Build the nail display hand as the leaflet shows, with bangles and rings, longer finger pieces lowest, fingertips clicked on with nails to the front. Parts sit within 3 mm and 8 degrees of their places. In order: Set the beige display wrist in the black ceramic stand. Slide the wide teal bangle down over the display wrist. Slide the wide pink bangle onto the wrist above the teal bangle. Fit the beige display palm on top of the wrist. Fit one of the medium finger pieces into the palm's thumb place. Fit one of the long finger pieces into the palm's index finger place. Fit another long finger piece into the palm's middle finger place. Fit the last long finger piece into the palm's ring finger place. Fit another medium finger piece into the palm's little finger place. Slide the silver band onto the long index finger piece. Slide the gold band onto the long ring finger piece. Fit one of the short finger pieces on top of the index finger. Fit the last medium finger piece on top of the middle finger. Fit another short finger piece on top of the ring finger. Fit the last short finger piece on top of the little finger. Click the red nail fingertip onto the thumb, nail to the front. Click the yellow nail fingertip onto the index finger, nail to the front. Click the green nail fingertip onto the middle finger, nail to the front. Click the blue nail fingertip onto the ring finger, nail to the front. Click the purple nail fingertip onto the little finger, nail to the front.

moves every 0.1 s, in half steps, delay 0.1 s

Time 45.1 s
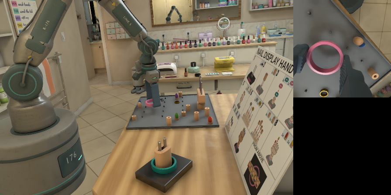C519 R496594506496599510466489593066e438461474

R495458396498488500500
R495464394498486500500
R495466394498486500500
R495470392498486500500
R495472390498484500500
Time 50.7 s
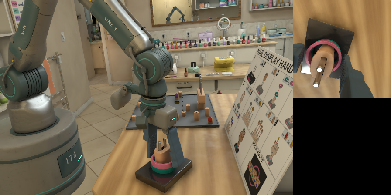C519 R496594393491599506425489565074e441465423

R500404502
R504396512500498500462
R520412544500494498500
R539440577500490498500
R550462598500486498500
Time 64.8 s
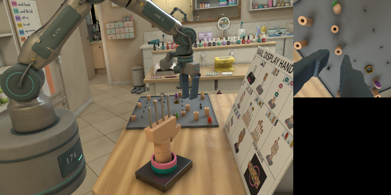C519 R535590492500600499440500580028e457475472

hold
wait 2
R498496498
R497496496
hold
hold
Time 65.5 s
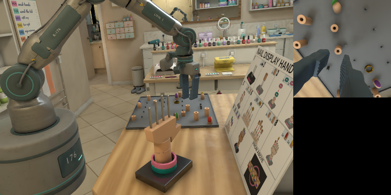C519 R535590492500600500440500580028e457475472

hold
R498520498
R500542498
R500554498
R498544498
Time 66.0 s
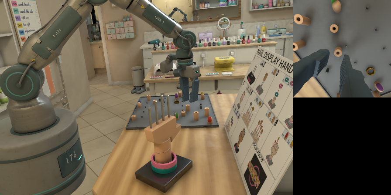C519 R536595492500600500440500580028e459477472

R497528496
R499512496
hold
hold
R498496498500500500472
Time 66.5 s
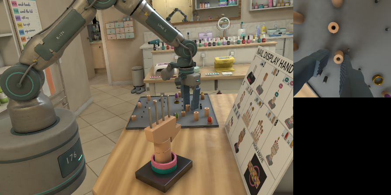C519 R536602491500600500440500580028e462480472

hold
hold
hold
hold
hold
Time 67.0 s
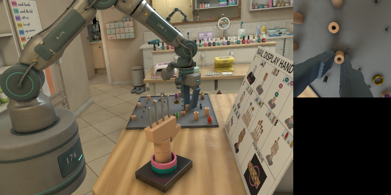C519 R536602491500600500440500580017e462480472

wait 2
R494472489
R490448473
R484434446500498500500
R479438422500494502500
R477442408500494502500
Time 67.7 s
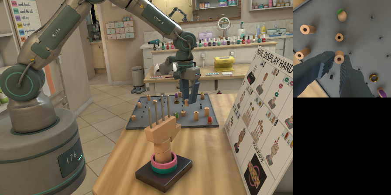C519 R534592484500600500439500579017e458475469

R477444404500494500500
R474446403500494500500
R472448403498492502500
R474450403498492502500
R474452403498492500500
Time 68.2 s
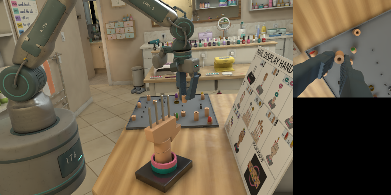C519 R528579460500600501434499575017e448465457

R474454401500492500500
R474454401500492502500
R474456401498494502500
R474456401498494500500
R474458401498494500500
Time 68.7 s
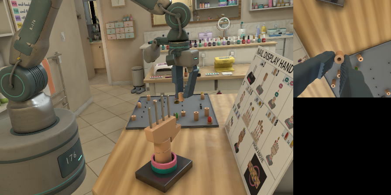C519 R522568435499600501429499571017e440460446

R474460399500494500500
R474464399498494502500
R474468401498494502500
R478482418498496500500
R483496440
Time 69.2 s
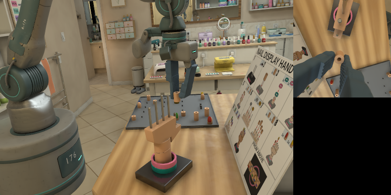C519 R516559409499600502425498567017e434457437

R490500469498498500500
R496498488
hold
R498498502
hold
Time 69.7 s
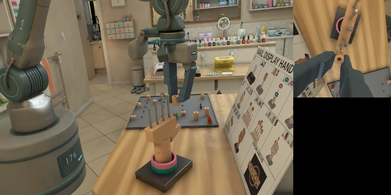C519 R515559403499600501425498566017e434458434

hold
R499498504
hold
R499498504
hold
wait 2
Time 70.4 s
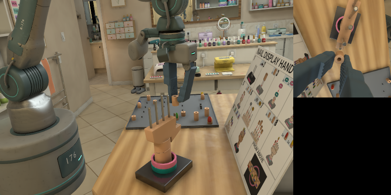C519 R515559404499600501425498566017e434458434

R493506495
R488514490
R491520491
R494522497
R498518500
R498512500
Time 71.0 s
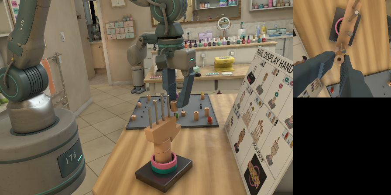C519 R513564402499600501425498566017e435458433

R498504500
hold
hold
R498514502
R498528502
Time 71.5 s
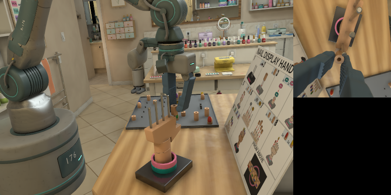C519 R513566402499600501425498566017e435459433

R498534500
R496528501
R496518501
R498508502500500500510
R498500502500500500507
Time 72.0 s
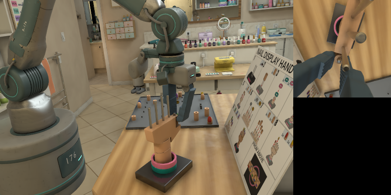C519 R513573402499600501425498566017e438460432

hold
R498498500
hold
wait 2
R496494503
R497486505
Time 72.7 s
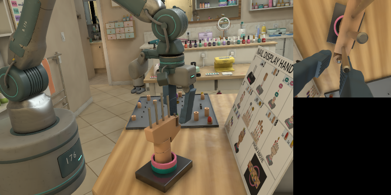C519 R513573402499600501425498566024e438461432

R497462505
R501442508
R515448532
R531476564500500500504
R544506587
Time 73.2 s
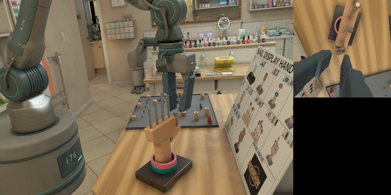C519 R514564404499600501425498566024e435458434

R548524594
R546534595
R545536593500500498500
R545538593
R545538593
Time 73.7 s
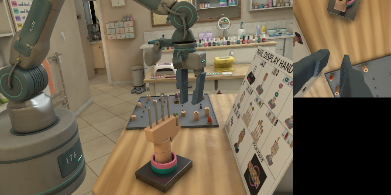C519 R526570427498600500425499566028e444462442

R545538593
R545540591
R547538590
R547538590
R547536592499500496500
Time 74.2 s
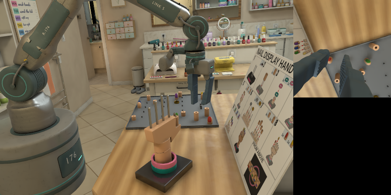C519 R538581451499600500425499566028e455471452

R545532589
R537524578
R528518557
R514508530
hold
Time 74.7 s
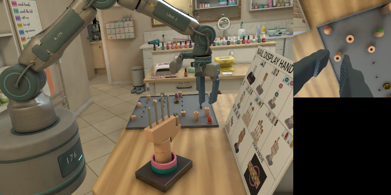C519 R549589471500600499425500566028e465481462

R498496498
hold
hold
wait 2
R497496496
hold
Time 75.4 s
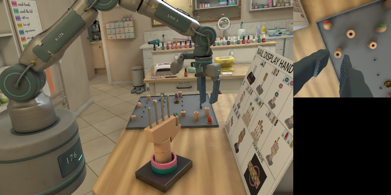C519 R550589473500600500425500566028e465482463

hold
R498498498
hold
R498510498
R496530499
R496548499
